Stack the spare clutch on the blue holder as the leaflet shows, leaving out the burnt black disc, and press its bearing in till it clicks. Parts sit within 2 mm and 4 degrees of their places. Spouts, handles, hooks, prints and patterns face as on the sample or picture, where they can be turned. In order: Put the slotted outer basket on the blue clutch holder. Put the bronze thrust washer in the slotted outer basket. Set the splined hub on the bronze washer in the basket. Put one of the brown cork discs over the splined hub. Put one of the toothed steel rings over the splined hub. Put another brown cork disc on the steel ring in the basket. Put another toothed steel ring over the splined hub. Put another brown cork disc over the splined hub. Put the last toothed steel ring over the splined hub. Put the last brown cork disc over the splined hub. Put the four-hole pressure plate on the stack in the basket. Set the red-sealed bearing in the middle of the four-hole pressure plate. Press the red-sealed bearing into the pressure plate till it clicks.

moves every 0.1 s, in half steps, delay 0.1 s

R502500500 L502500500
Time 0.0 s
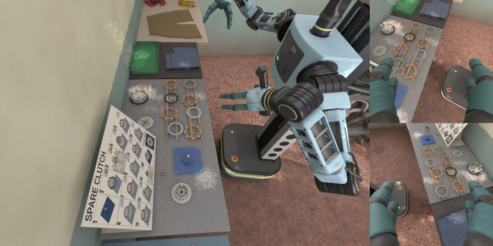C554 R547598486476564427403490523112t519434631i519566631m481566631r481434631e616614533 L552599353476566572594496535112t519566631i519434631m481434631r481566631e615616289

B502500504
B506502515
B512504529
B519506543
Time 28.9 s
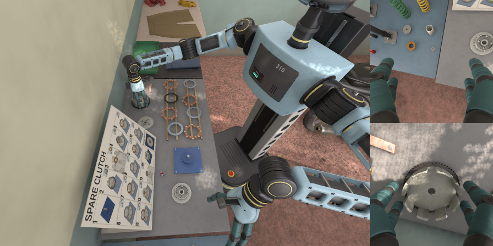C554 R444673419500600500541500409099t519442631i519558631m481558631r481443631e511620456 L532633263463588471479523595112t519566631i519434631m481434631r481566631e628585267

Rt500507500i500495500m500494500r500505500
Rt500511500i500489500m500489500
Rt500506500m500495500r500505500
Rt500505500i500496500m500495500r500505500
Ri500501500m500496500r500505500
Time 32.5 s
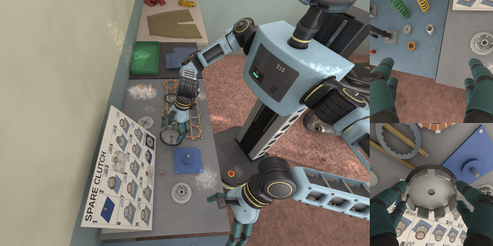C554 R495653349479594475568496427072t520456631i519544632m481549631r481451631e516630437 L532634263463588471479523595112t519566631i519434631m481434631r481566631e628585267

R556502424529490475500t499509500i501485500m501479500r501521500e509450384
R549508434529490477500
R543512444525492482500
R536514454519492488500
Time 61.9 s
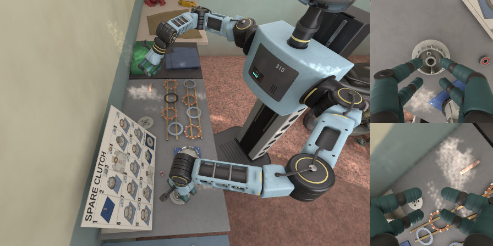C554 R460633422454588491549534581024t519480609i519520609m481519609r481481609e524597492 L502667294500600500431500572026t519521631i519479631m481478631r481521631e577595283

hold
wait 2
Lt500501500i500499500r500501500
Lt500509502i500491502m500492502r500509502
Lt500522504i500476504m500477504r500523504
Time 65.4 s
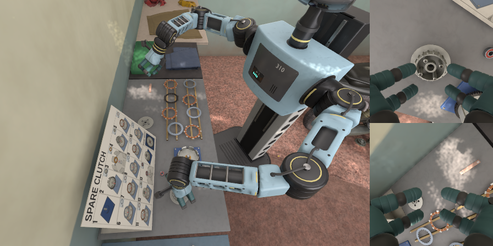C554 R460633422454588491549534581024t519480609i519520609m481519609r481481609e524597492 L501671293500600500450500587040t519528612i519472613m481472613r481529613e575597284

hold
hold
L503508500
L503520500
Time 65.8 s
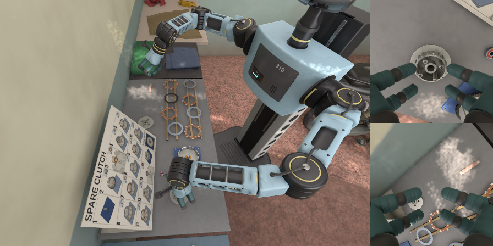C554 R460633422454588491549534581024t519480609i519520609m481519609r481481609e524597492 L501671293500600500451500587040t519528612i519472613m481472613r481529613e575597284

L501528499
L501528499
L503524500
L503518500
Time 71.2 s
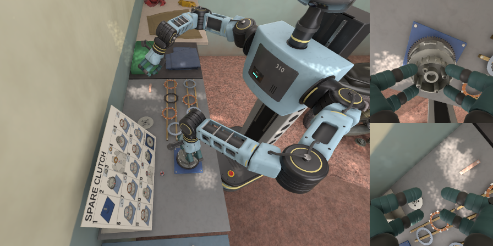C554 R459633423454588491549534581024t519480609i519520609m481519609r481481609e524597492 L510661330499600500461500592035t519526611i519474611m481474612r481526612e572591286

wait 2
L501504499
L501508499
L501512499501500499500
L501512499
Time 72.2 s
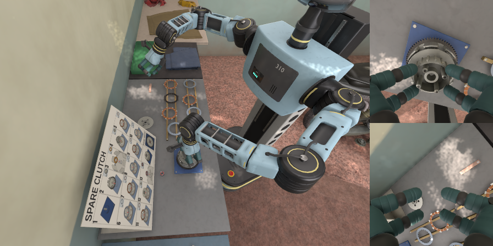C554 R460633422454588491549534581024t519480609i519520609m481519609r481481609e524597492 L510665330500600500461500592035t519526611i519474611m481474612r481526612e572593287

L503512500
L503512500
L503512500
L501512499
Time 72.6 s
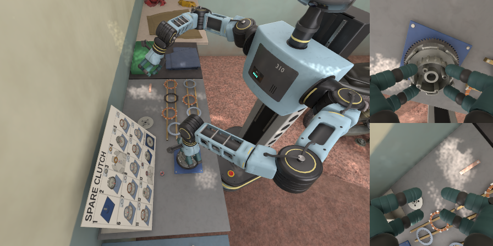C554 R460633423454588491549534581024t519480609i519520609m481519609r481481609e524597492 L510667330500600500461500592035t519526611i519474611m481474612r481526612e571594287

L501512499
L501512499
L504512498
hold
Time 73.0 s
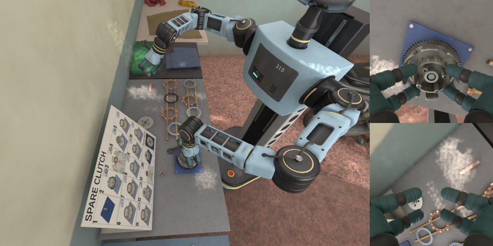C554 R460633423454588491549534581024t519480609i519520609m481519609r481481609e524597492 L510670330500600501461500592035t519526611i519474611m481474612r481526612e571595288

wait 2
L501500499t500492496i500512495m500512494r500488494
Lt500498499i500503499m500504499r500496499
Lt500501501i500499501m500499501r500501501
Lt500502502i500498502m500497503r500503503
hold
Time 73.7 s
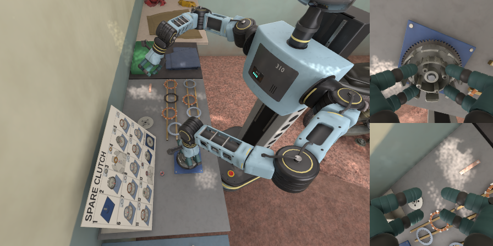C554 R460633423454588491549534581024t519480609i519520609m481519609r481481609e524597492 L510670330500600500461500592036t519526611i519474611m481473612r481527612e571596288

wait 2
L503500500
L503490500
L503478500
L503462500
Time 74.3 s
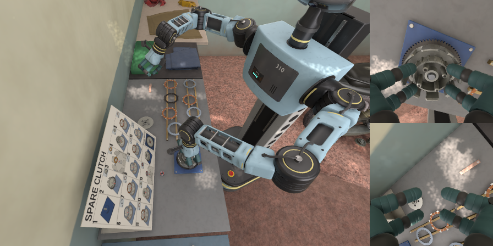C554 R459633422454588491549534581024t519480609i519520609m481519609r481481609e524597492 L510670330500600500461500592039t519528613i519472613m481471614r481529614e571596288

L503452500m500501498r500499498
L501452499t500501500
L501458499i500499500
L501474499
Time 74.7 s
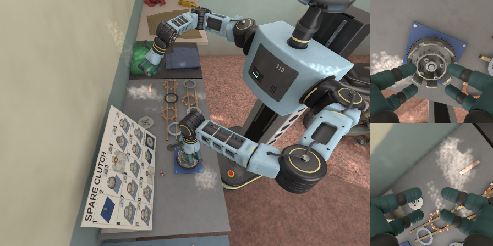C554 R460633423454588491549534581024t519480609i519520609m481519609r481481609e524597492 L510662330500600501461499592039t519528613i519472613m481472613r481528613e572592287

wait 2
Lm500499500
hold
R506500497t500501500i500499500 L503496500
R519506488500494500500t500502499i500497499m500497499r500503499 L505478494
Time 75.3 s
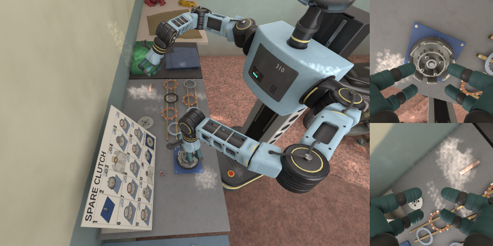C554 R460633422454588491549534581024t519480609i519520609m481519609r481481609e524597492 L510659330500600500461500592040t519528613i519472613m481472613r481528613e572591286

R536514473500488497500t500502500i500497500m500498500r500502500 L506456487497500503500
R557524458501482496500t500501499i500498499m500497499r500502499 L514436470495500512500
R572530444503478494500t500500501i500500501m500500501r500499500 L519428452493500523500
R583536435503474494500t500501499i500498499m500498499r500502499 L525432437492500533500
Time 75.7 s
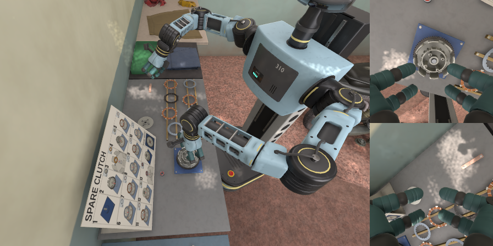C554 R465636418456589488544533583019t519482609i519518609m481517608r481483608e524598492 L510653327497600499461500592040t519528613i519472613m481472613r481528613e574588284

R589540432501472493500t500500501i500500501m500500501r500499501 L529438429488500537500
R589542432501472493500t500501500i500497499m500498499r500502500 L533444419486500539500
R588544434501472493500i500500501m500500501r500500501 L535448411485500538500
R588544434502472491500 L538456402484498529500
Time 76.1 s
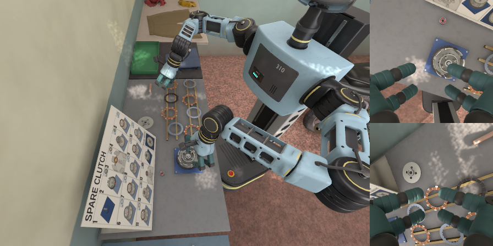C554 R480643406461591483531530590018t519483609i519517609m481516609r481483608e522601489 L515641315475597492461497592041t519528613i519472613m481472613r481528613e590583274

R589544432504472493500 L539464395485498519500
R586546432503472494500 L539474389485498508500e584498482
R585548434503472494500 L539480386486496498500
R583552435503474494500 L540488388485496492500
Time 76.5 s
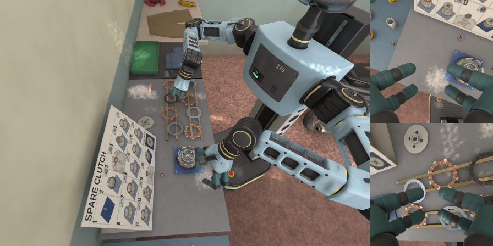C554 R496651394468592478516527595017t519483609i519517609m481517609r481483609e518608481 L521634296461591484461500592041t519528613i519472613m481472613r481528613e609583268

R581556438503474494500 L537492391487496491500
R573556447503476494500 L536498398487498494500
R562554456503480494500e492532452 L531500409489498498500
R547546467501486496500 L528502428490498505500
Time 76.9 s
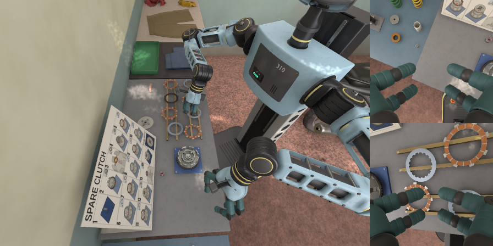C554 R510662382475594476501525597017t519483609i519517609m481517609r481483609e515617471 L528632275466591476459509591041t519528613i519472613m481472613r481528613e620584267

R536536476501490499500 L520502445492498506500
R521522486 L513500468
R510510495500496500500
hold
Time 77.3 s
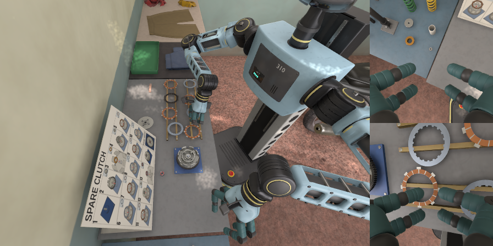C554 R517669377478595476494524597017t519483609i519517609m481517609r481483609e515621465 L532633264464589471458512590041t519528613i519472613m481472613r481528613e627586267

hold
hold
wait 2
R500500503 L502498504
R499500504 L500498506
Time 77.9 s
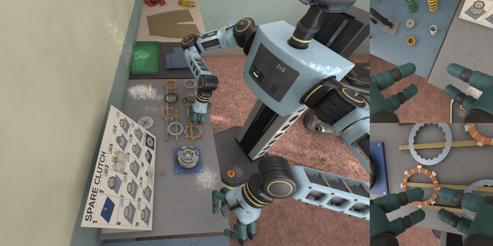C554 R518669377479595475493524597017t519483609i519517609m481517609r481483609e515621465 L532633263464588471458512590041t519528613i519472613m481472613r481528613e627586267

hold
hold
hold
R499506499507500493500
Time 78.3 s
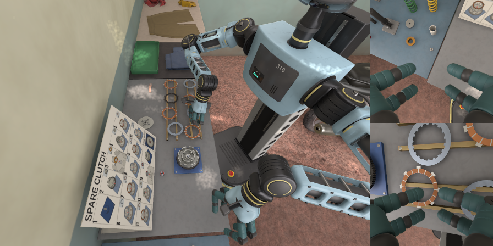C554 R517669377479595475493524597017t519483609i519517609m481517609r481483609e515621466 L532633264464588471458512590041t519528613i519472613m481472613r481528613e627586267

R497516497515500487500
R494524495523500481500
R494528492529500477500
R494530492530500476500
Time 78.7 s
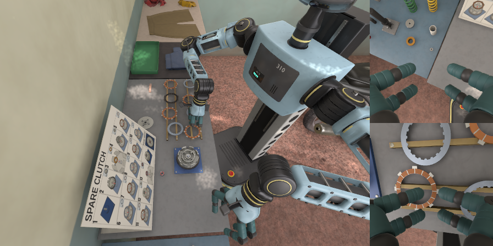C554 R517673377488598485495514599017t519483609i519517609m481517609r481483609e514621462 L532633264464588471458512590041t519528613i519472613m481472613r481528613e627586267

R495530493526500478500
R498532496516502485500
R500530500
R501520501
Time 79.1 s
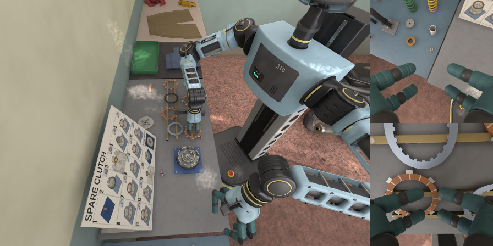C554 R516679375500600500497500600017t519483609i519517609m481517609r481483609e512623452 L532633264464588471458512590041t519528613i519472613m481472613r481528613e627586267

hold
hold
hold
Rt500505500i500495499m500495499r500505500
hold
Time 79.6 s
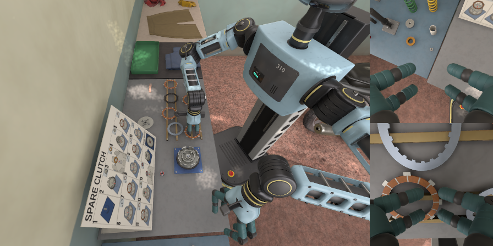C554 R516680375500600500497500600017t519483609i519517609m481516609r481483609e513624452 L532633264464588471458512590041t519528613i519472613m481472613r481528613e627586267

Rt500505500i500495500m500495500r500505500
Rt500505500i500495500m500495500r500505500
Rt500505500i500495500m500495500r500505500
Rt500505500i500495500m500495500r500502500
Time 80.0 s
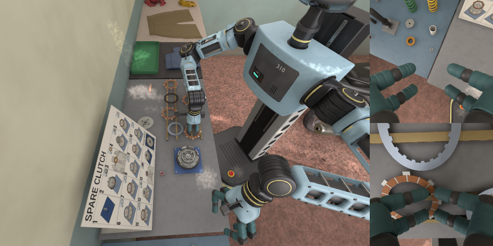C554 R516680375500600500497500600005t519490609i519511609m481511609r481489609e513624452 L532633264464588471458512590041t519528613i519472613m481472613r481528613e627586267

Rt500502498i500496497m500497497r500503497
Rt500504496i500493494m500493494r500507494
Rt500506494i500490491m500490492r500510492
Rt500504496i500493494m500493495r500507495
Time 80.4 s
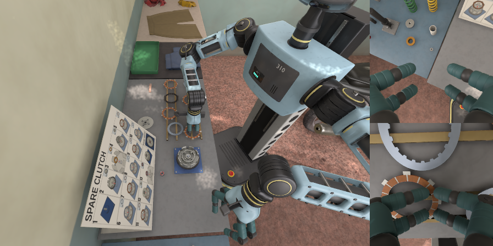C554 R516680375500600500497500600005t519490609i519511610m481510609r481489609e513624452 L532633264464588471458512590041t519528613i519472613m481472613r481528613e627586267

Ri500493495
hold
hold
R500484500
R500464494500504500500
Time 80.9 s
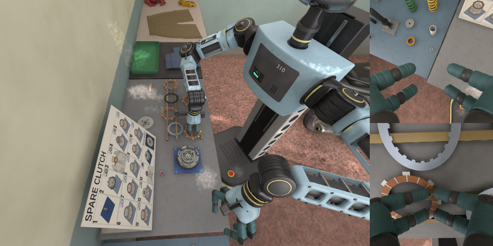C554 R516680375500600500497500600005t519490609i519510609m481510609r481489609e513624452 L532633264464588471458512590041t519528613i519472613m481472613r481528613e627586267

R500442479503512500500
R500432462503520500500
R500436446506530500500
R500446435506536500500
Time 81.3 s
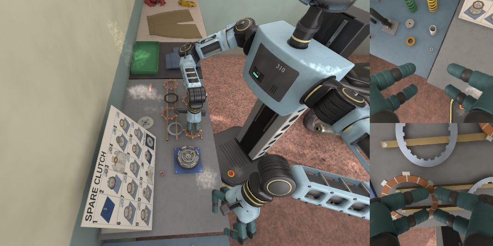C554 R516672372500600501503499600005t519490609i519510609m481510609r481489609e511622447 L532633264464588471458512590041t519528613i519472613m481472613r481528613e627586267

R500458429506540500500e493476415
R498466428504540498500t500505496i500492494m500492494r500508494e496470418
R498470428504542498500t500506496i500491493m500491493r500509493e499466421
R500474429504542498500r500510493e503462422
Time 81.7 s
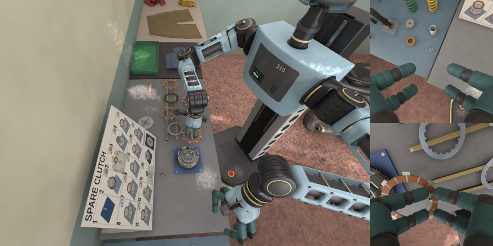C554 R516664359502600505527495596005t519490609i519510609m481510609r481489609e510618432 L532633264464588471458512590041t519528613i519472613m481472613r481528613e627586267

R500478429503540500500e509466422
R498484431503538500500
R498496436503536500500
R499510445501532499500
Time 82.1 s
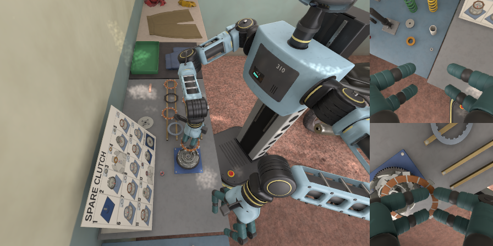C554 R515660346504600507550492586005t519490609i519510609m481510609r481489609e511612418 L532633264464588471458512590041t519528613i519472613m481472613r481528613e627586267

R499522456501526499500
R500528467500520500500
R501522482
hold
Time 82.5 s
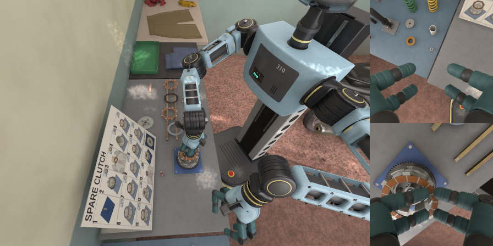C554 R515663337507599509565489576005t519490609i519510609m481510609r481489609e516611409 L532633264464588471458512590041t519528613i519472613m481472613r481528613e627586267

hold
hold
R500506503
R501514501499500499500
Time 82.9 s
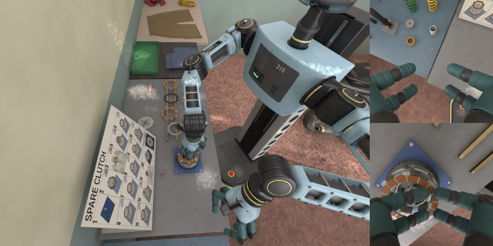C554 R515664336507599508566490574005t519490609i519510609m481510609r481489609e517612408 L532633264464588471458512590041t519528613i519472613m481472613r481528613e627586267

R501520501
R501520501
R500518503
R500514503
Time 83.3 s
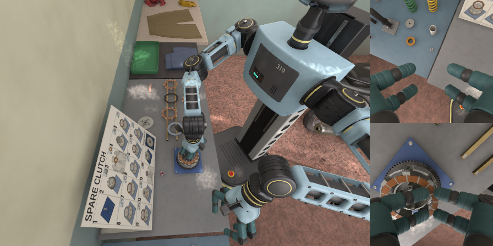C554 R515668336507599508566490574005t519490609i519510609m481510609r481489609e517613408 L532633264464588471458512590041t519528613i519472613m481472613r481528613e627586267

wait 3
R501498501500500500500t500504497i500493495m500493495r500507495
Rt500502499i500497498m500497498r500503498
Rt500499500i500501500m500501500r500499500
Rt500496500i500504500m500504500r500497500
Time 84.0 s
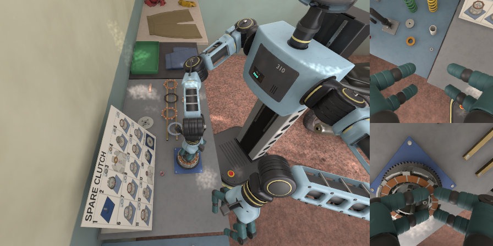C554 R515669336507599508566489574005t519490609i519511609m481510609r481489609e518614408 L532633264464588471458512590041t519528613i519472613m481472613r481528613e627586267

Rt500495500i500505500m500505500r500495500
Rr500496500
R502490504
R502480504
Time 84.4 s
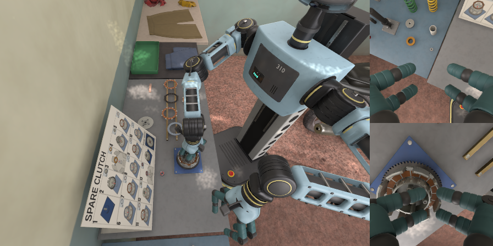C554 R515669335507599508566489574013t519485609i519515609m481514609r481485609e518614408 L532633264464588471458512590041t519528613i519472613m481472613r481528613e627586267

R500466503
R500458503
R500456503
R500462503
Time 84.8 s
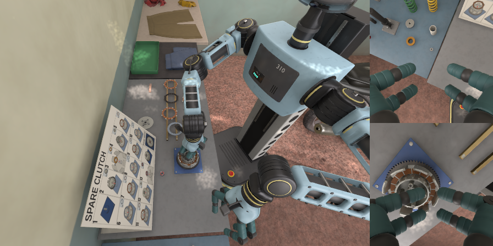C554 R515664336507599508566490574015t519485609i519516609m481515609r481484609e517612408 L532633264464588471458512590041t519528613i519472613m481472613r481528613e627586267

R502476504
hold
hold
hold
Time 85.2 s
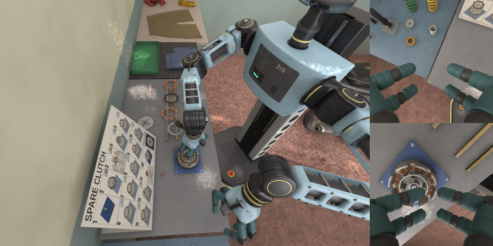C554 R515660336507599508566490574015t519485609i519516609m481515609r481484609e516610408 L532633264464588471458512590041t519528613i519472613m481472613r481528613e627586267

R496498510497494503500t500497500i500503500m500503500r500497500
R491496519492486506500
R484496532488478510500
R482494540485474513500t500499500
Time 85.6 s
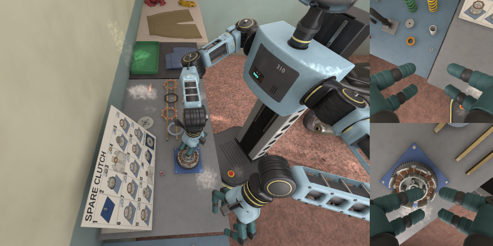C554 R514659337505600505562493578020t519482609i519518610m481518610r481482610e515610410 L532633264464588471458512590041t519528613i519472613m481472613r481528613e627586267

R478494548484470515500
R478496548484468515500
R477498549485466516500
R477500549487466518500
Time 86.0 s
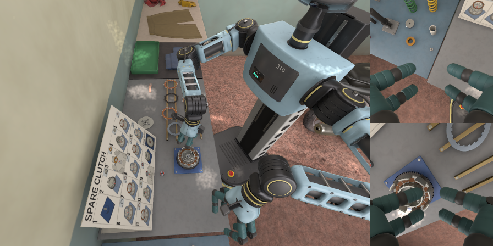C554 R509658345495600494546507588021t519482609i519518610m481518610r481481610e509611423 L532633264464588471458512590041t519528613i519472613m481472613r481528613e627586267

R477502549487466520500
R475504548488468522500
R475508548488468522500
R477512549491468522500
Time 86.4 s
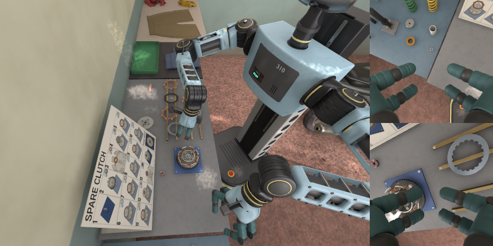C554 R505659353484597484525520595021t519482609i519518610m481518610r481481610e507611436 L532633264464588471458512590041t519528613i519472613m481472613r481528613e627586267

R477520549493468523500
R478526548493468523500
R479532543493472523500
R482534538492476520500
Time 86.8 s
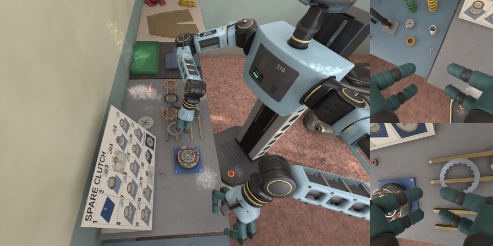C554 R500663362474593475502527596021t519482609i519518610m481518610r481481610e507611450 L532633264464588471458512590041t519528613i519472613m481472613r481528613e627586267

R484532532495480517500
R488530525496484513500
R495520514
R499508507
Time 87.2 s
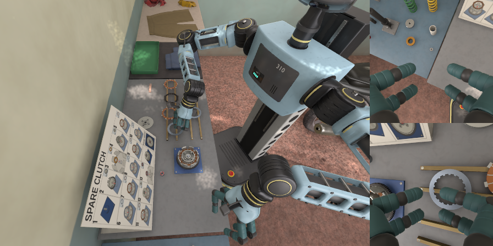C554 R497669367468589468487529595021t519482609i519518610m481518610r481481610e509612459 L532633264464588471458512590041t519528613i519472613m481472613r481528613e627586267

hold
hold
R499504501507500493500
R496510499515500487500
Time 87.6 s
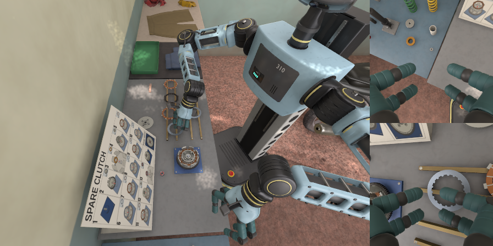C554 R497669367468589468487529595021t519482609i519518610m481518610r481481610e509612461 L532633264464588471458512590041t519528613i519472613m481472613r481528613e627586267

R494516495523500478500
R493520493526500475500
R493520493528500472500
R494522495528502472500
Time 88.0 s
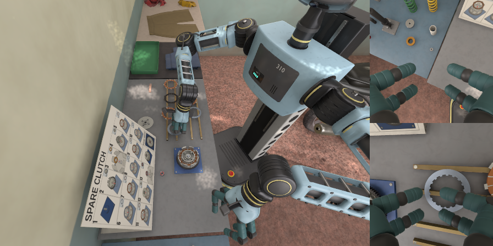C554 R496673366481596481490517598021t519482609i519518610m481518610r481481610e508612454 L532633264464588471458512590041t519528613i519472613m481472613r481528613e627586267

R494522495527502473500
R494522495524500476500
R497526497518500484500
R500526500508500491500
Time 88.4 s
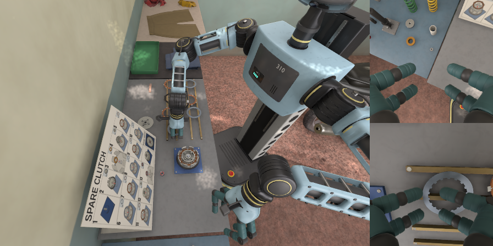C554 R495677365498600498492502600021t519482609i519518610m481518610r481481610e507613443 L532633264464588471458512590041t519528613i519472613m481472613r481528613e627586267

R501520501
hold
hold
hold
